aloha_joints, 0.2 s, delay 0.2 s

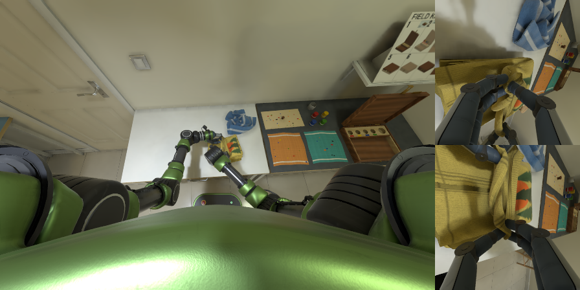R joints -43 -5 93 -4 -80 109, 402 -54 882, 38 -55 -75, 23 -72 65, 0, tips 0 -10 143, 12 3 146, -12 4 146. L joints -7 6 66 87 -66 76, 520 -16 881, 16 -62 -77, 23 -73 64, 0, tips 0 7 144, 12 -7 146, -12 -5 147. Torso joints 778. Base. Head 0 66. Camera 92 0 1760, 41 0 -91, 0 -100 0
[-0.117, 0.104, 1.148, 1.521, -1.145, 1.330, 0.00, 0.000, 0.007, 0.144, 0.012, -0.007, 0.146, -0.012, -0.005, 0.147, -0.757, -0.089, 1.630, -0.067, -1.401, 1.894, 0.00, 0.000, -0.010, 0.143, 0.012, 0.003, 0.146, -0.012, 0.004, 0.146, 0.778, 0.000, 0.000, 0.000, -0.001, 1.152]

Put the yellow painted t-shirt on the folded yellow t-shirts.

[-0.064, 0.125, 1.040, 1.599, -1.216, 1.215, 0.00, 0.000, -0.017, 0.129, 0.012, 0.011, 0.136, -0.012, 0.016, 0.135, -0.820, -0.046, 1.531, -0.118, -1.382, 1.964, 0.00, 0.000, 0.011, 0.132, 0.012, -0.017, 0.134, -0.012, -0.014, 0.135, 0.778, 0.000, 0.000, 0.000, -0.001, 1.152]
